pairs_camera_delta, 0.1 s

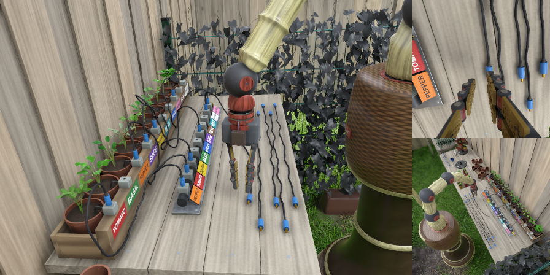R 96 119 887, 6 92 39, 96 5 -26, 22. Base. Camera 579, -7 -89 -45

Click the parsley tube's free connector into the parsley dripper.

position x=+4 y=+1 z=+2 | base forward=+0 left=+0 turn_left=+0.0
